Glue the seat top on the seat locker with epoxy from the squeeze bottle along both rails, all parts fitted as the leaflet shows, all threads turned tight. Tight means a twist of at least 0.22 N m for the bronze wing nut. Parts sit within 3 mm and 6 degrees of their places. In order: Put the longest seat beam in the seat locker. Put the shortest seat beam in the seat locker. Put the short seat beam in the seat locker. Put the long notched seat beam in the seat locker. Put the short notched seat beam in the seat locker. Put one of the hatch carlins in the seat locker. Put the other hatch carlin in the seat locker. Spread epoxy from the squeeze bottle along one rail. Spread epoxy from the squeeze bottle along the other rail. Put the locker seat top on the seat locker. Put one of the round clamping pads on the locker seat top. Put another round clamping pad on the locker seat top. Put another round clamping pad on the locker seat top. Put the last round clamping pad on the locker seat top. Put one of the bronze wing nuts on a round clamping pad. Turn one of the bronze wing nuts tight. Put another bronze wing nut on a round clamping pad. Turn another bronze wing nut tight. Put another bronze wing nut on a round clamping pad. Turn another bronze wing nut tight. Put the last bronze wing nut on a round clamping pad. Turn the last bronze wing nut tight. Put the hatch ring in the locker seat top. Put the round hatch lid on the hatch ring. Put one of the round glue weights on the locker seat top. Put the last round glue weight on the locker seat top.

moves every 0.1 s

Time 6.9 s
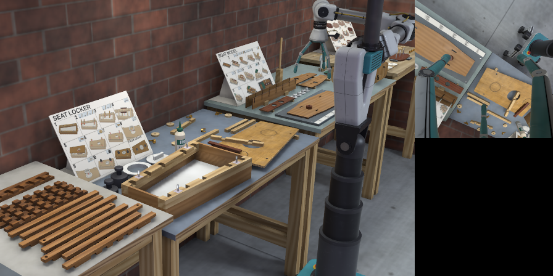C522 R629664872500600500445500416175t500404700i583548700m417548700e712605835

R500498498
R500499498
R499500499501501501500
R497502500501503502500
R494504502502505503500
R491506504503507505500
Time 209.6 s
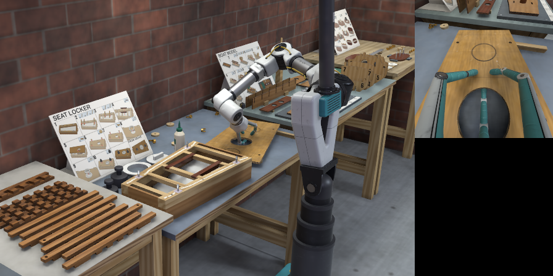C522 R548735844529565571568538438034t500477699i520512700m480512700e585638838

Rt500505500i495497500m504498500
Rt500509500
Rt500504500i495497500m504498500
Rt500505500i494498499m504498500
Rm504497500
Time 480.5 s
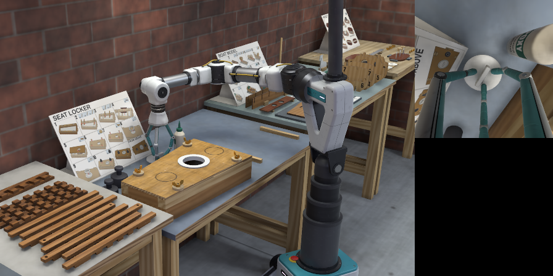C522 R450735784500600501582500442040t500474700i523513699m477513700e515659846

Rt500505500i496498500m504497500
Rt500505500m504497500
Rt500505500i496498500m504498500
Rt500505500i496498500m505498500
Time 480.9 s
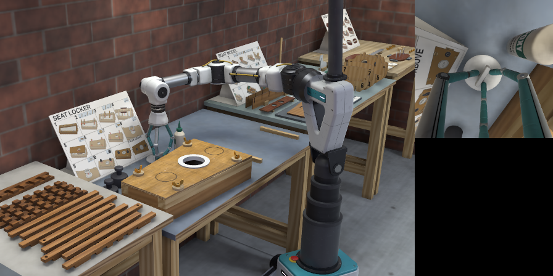C522 R450735784500600501582500442028t500481700i518511699m482510699e515659846

Rt500505500i496498500m504498500
Rt500505500i496498500m504497500
Rt500505500i496498500m504497500
Rt500501500i496498500m504498500
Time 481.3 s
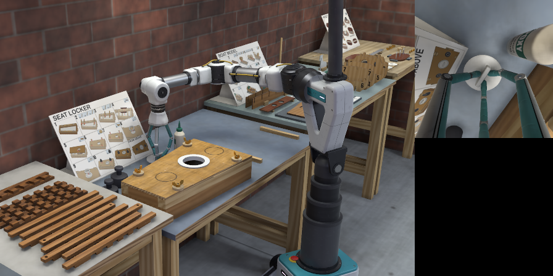C522 R450735784500600501582500442018t500486700i514509699m486508700e515659846

Ri496497500m501500500
Ri496497500
Ri496497500m499500500
Ri495496500
hold
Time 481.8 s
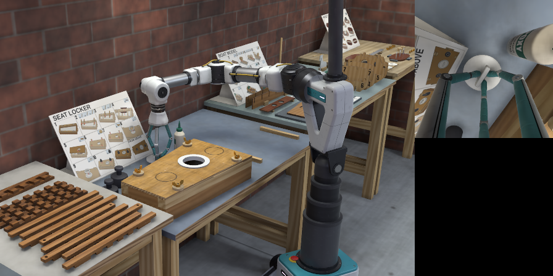C522 R450735784500600501582500442016t500485700i510507700m487508700e515659846

Ri494496499
Ri494495499
Ri498497499
Rt500506498i495495497m506496498
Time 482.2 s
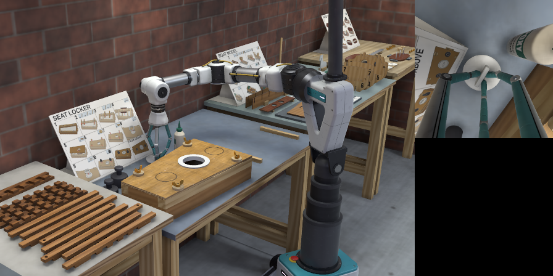C522 R450735784500600501582500442015t500484700i508506701m487508700e515659846

Rt500507498
Ri495495497m505497498
Rt500506498m502498499
Ri496494498
hold
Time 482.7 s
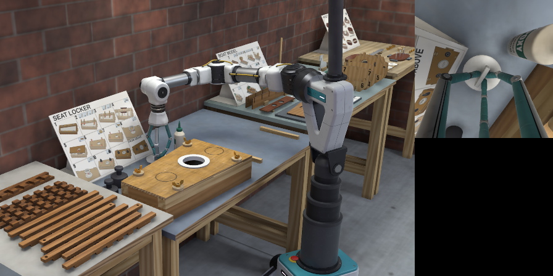C522 R450735784500600501582500442011t500485699i507506700m490506699e515659846

hold
R501489499
R501480499
R501466499
R503457498i497493498m500497500
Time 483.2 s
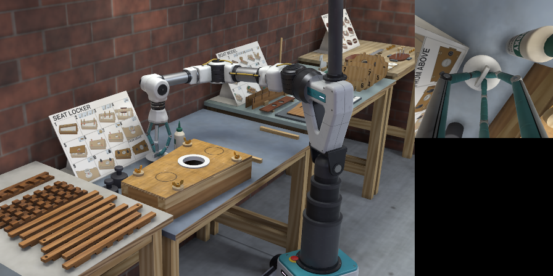C522 R450731784500600501582500442011t500485699i507506700m490506699e515658846

R506446493
R511439486500501500500
R520436472e492481490
R530440458499501500500e490482487
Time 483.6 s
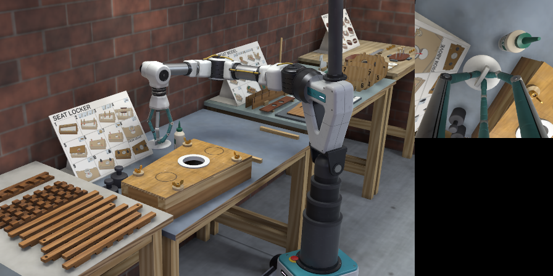C522 R453715781500600500581500442011t500485700i507506700m490506699e514654845

R540451444
R548465434
R552478429
R554487426499501499500
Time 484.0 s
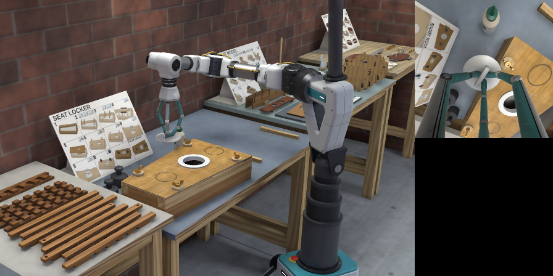C522 R465702763499600499581500441011t500485700i507506700m490506699e509650838

R555492425
R554495426
R552499429e480499454
R546502437499501500500
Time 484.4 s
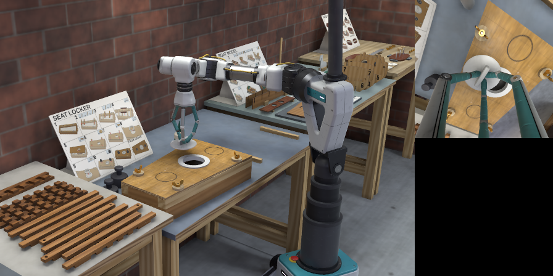C522 R481700740500600499580500441011t500485700i507506700m490506699e503650824

R534509455
R520514474
R509513489
hold
